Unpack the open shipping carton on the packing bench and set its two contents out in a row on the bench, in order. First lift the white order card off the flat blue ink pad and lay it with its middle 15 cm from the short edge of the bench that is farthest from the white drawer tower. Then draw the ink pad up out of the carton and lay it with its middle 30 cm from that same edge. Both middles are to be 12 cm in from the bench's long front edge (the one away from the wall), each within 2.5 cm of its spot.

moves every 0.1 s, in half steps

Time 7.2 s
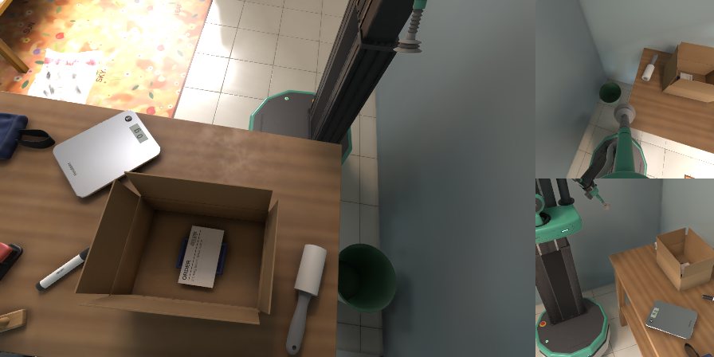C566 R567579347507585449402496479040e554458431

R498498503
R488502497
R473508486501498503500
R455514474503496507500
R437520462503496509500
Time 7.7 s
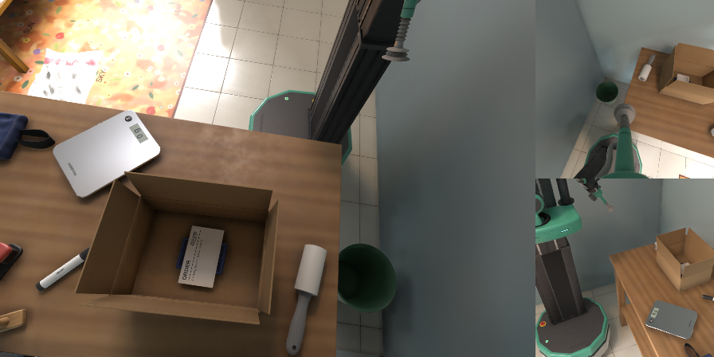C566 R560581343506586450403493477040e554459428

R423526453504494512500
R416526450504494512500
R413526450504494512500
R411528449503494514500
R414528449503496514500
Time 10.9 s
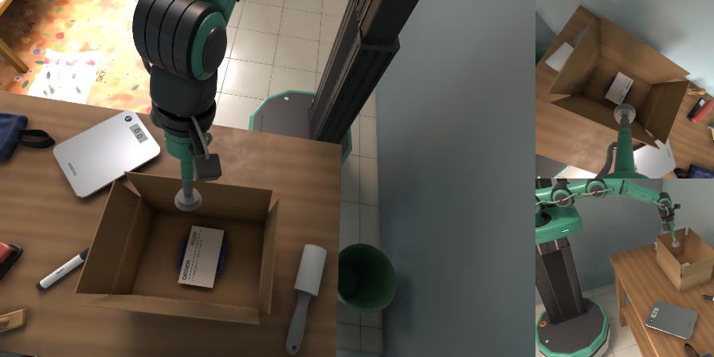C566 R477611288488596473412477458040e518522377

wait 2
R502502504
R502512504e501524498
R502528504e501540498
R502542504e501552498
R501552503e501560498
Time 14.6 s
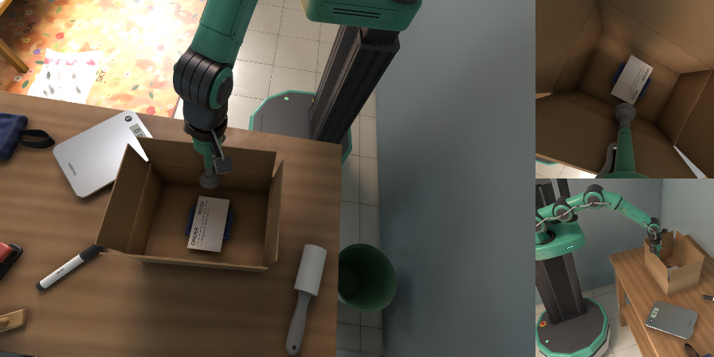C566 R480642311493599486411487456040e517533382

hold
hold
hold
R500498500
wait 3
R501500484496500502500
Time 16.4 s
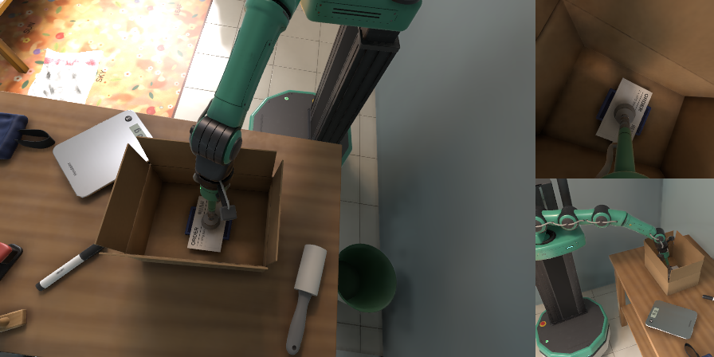C566 R480662292488596474410478461040e518561375

R498514499
R500516500
R500516500
hold
hold
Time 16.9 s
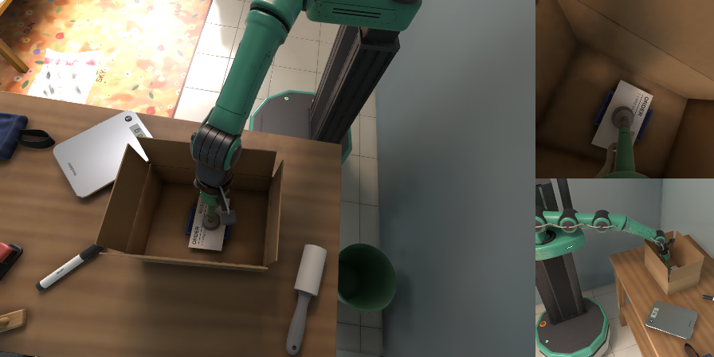C566 R479665291487596474410478461040e519568376

R501502506
R501502506500500500460
hold
hold
hold
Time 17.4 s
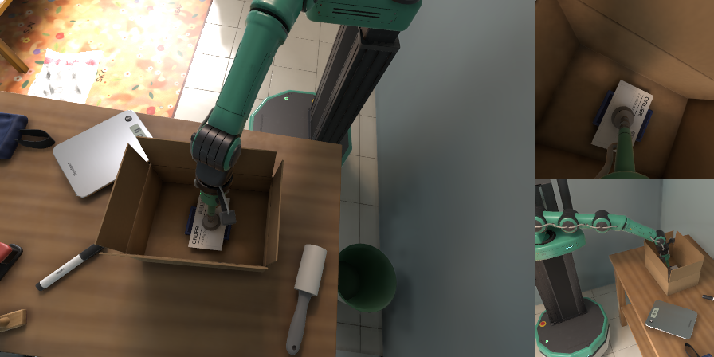C566 R479665291488596474410478461000e519568376

hold
hold
hold
hold
R501488503
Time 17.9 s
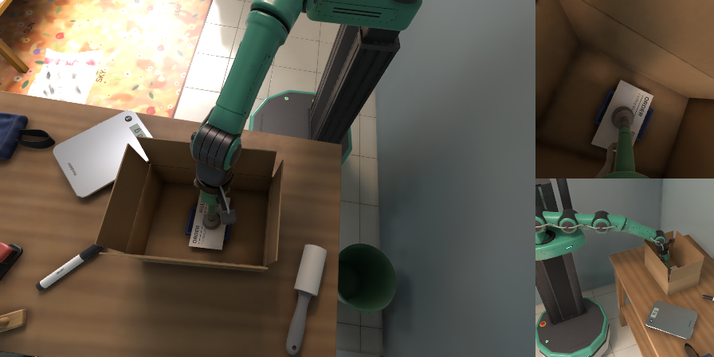C566 R480665291488596475410478461000e519569376

R501472503
R500458500
R501454503497500501500
R501440503493500503500
R501424503492500504500
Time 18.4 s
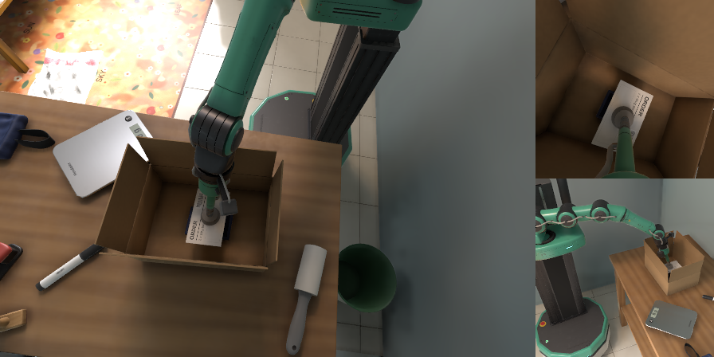C566 R480653291486595472411476462000e518554375

R501410506489500505500
R503402507487500505500
R502396508483500508500
R503396509482498509500
R505398511482498509500
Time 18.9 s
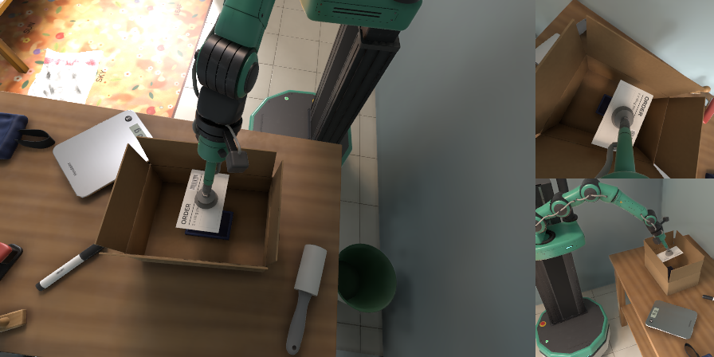C566 R481626293480589458413464466000e522526382

R504398508480500508500
R503410509483500508500
R502422508484500506500
R501440506488500504500
R498458503492500504500
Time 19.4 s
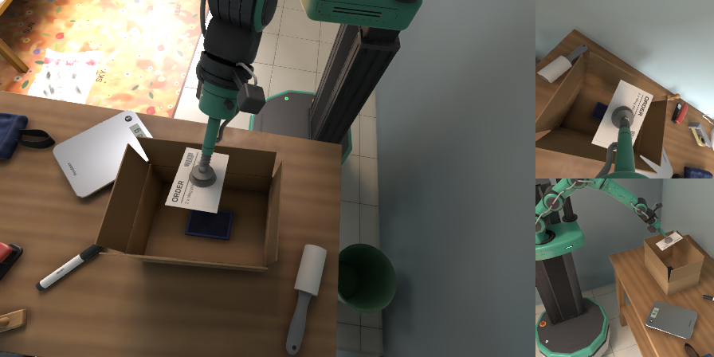C566 R482605295475581446415455472000e526509392

R499480502495500504500
hold
R499500502
hold
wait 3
R496500502
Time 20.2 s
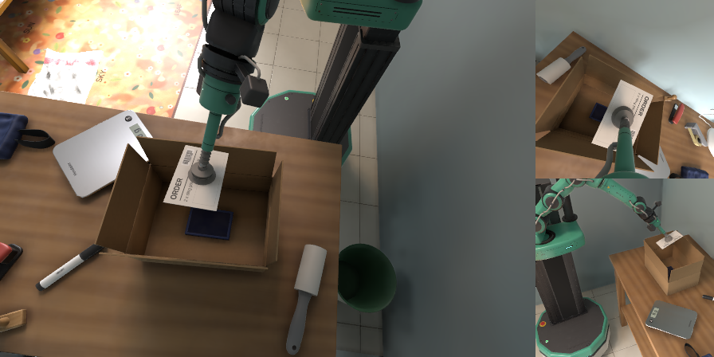C566 R482604295474580445416454472000e527507394

hold
hold
hold
R515498513500498500500
R535498526503494499500
R558498539505492496500
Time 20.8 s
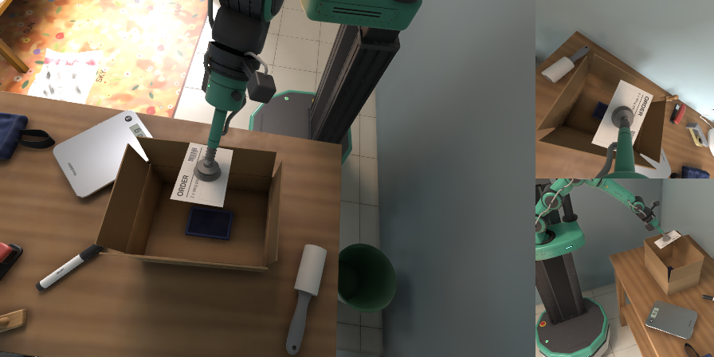C566 R485604297475580446416454470000e529505395

R573500550508490496500
R584500558509488497500
R589498561511486495500
R591498562511486495500
R591500562511486495500
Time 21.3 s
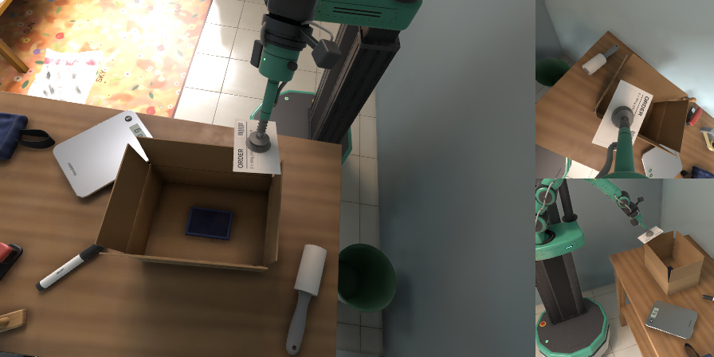C566 R507604312484585450419460458000e537495405

R591504562511486495500
R590512559511486495500
R584534555511486495500
R570558546512486496500
R546584532512486496500
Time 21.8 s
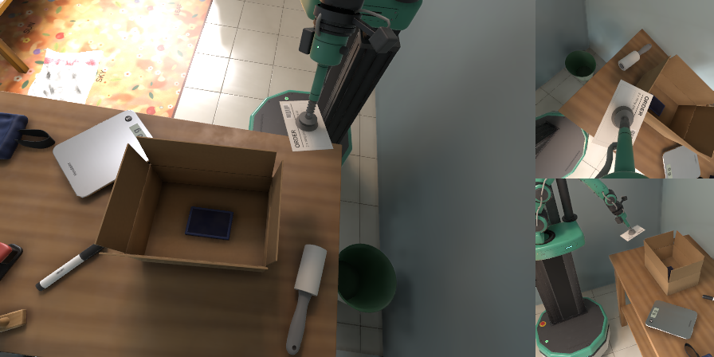C566 R530611328493591459424468444000e545491409

R521598515511488498500
R502606504508492498500
R492608497507492500500
R489608495504492501500
R489606495504494501500
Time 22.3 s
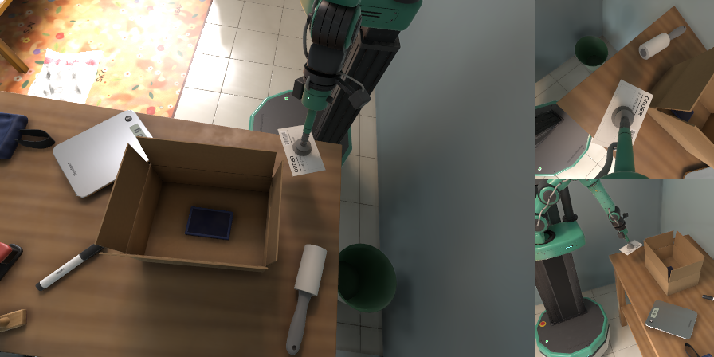C566 R532637329497594467429475435000e541507391

R489600495504494501500
R490590493504494501500
R492574494503494502500
R495554494502496501500
R498538496
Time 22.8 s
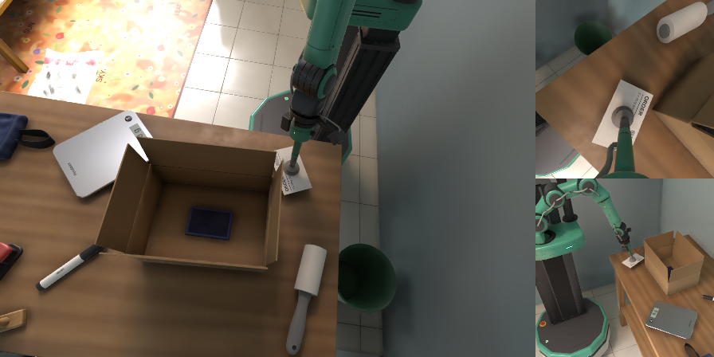C566 R529663327498596472432478430000e538526381

R498530499500500500500
R498526499
R500524500
R499514502
hold
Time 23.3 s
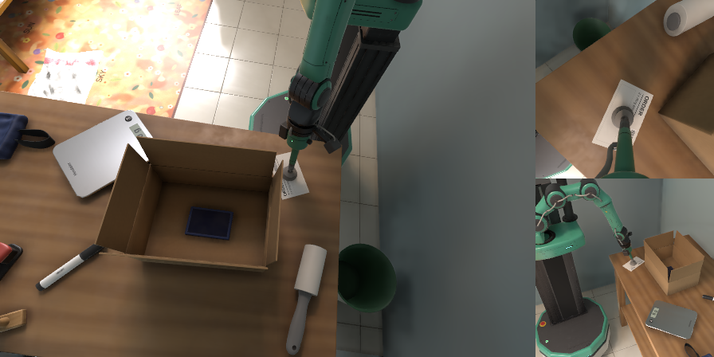C566 R529669327498596472432478430000e537532379

hold
R501506503500500500530
hold
hold
hold
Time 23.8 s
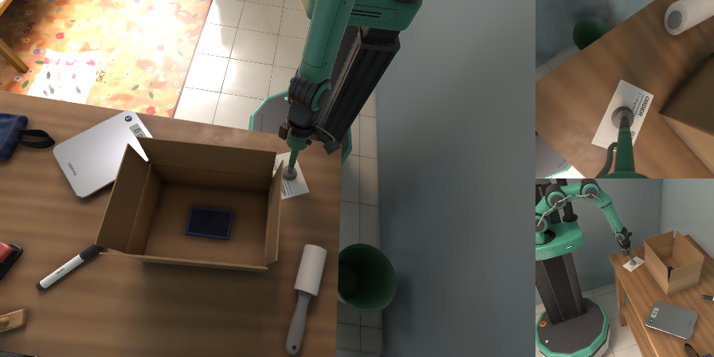C566 R529670327498596473432479430040e537532379

hold
hold
hold
hold
hold
R501486503
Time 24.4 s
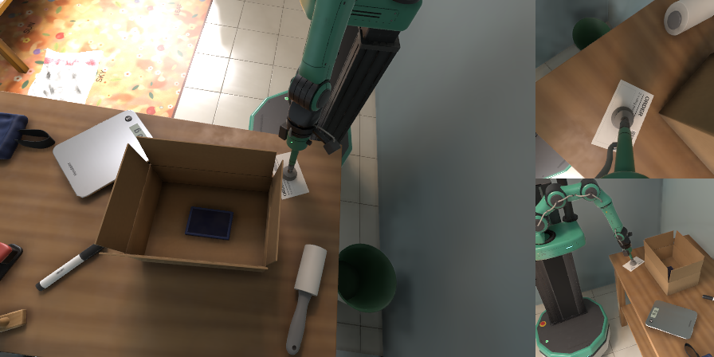C566 R529670327498596473432478430040e537532379

R501468503
R499452502497504501500
R498440503496508499500
R499424504495512497500
R499408504493516495500
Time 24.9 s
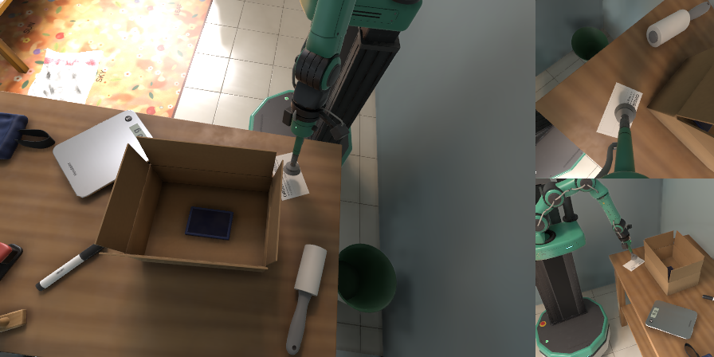C566 R529653326497595470427477435040e538520383

R499400504491518496500
R498398503491518496500
R498396503492518494500
R495396504493520495500
R488398497492520497500
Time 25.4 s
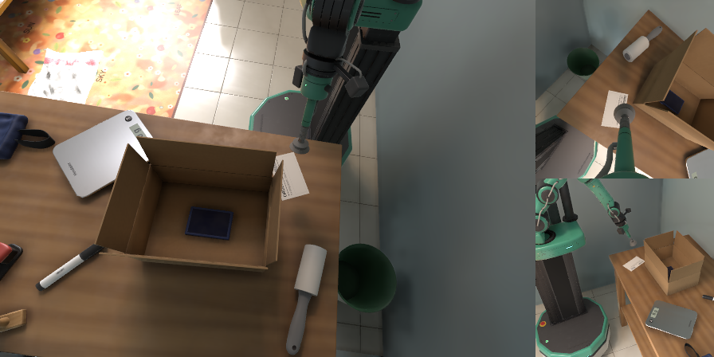C566 R529625326494592462417475451040e542500398

R477402487489518498500
R459412475488516499500
R441428462489514502500
R427454450491510506500
R417476444492506509500
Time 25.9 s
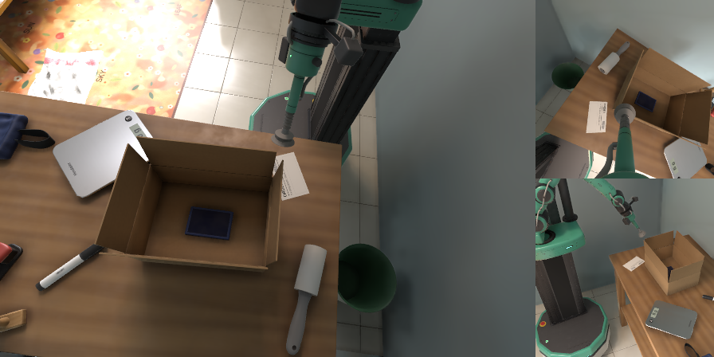C566 R515607316488588455412469464040e540493406

R414488441492504509500
R414494441492504509500
R414498441490502510500
R414502441490502510500
R416510442492502509500
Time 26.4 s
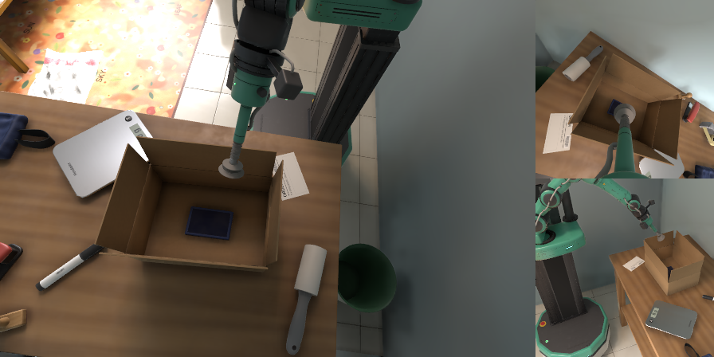C566 R494607301480584449414461469040e532503397

R421524449497502508500
R443554463507502500500
R466582479516500494500
R484598491523500491500
R496600499526500491500
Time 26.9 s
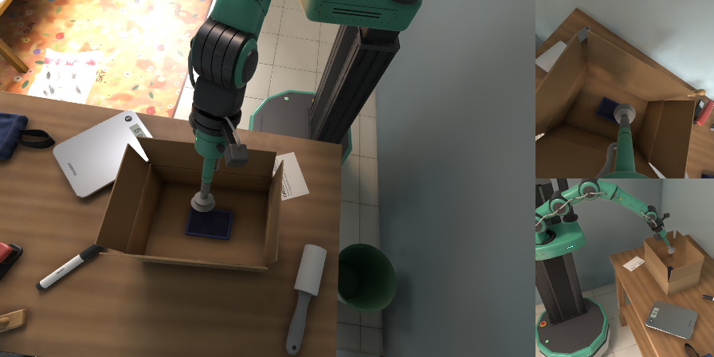C566 R481626291483590461412468464040e522523384

R501592503523500491500
R502582504520502492500
R501560503515502493500
R501538503509500497500
R499518504
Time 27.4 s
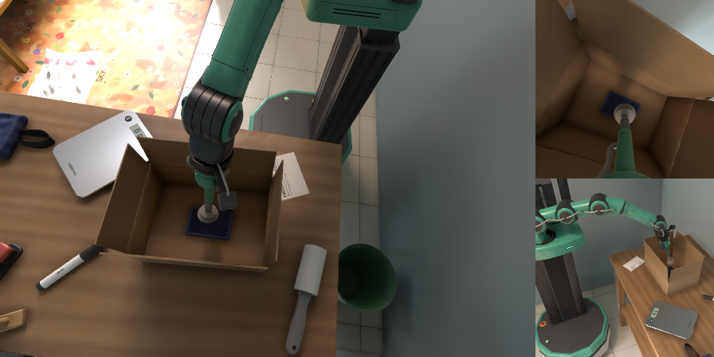C566 R481644292488596475411479460040e519546376

R502504504500500500500
hold
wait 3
R502498501
R503498502
hold
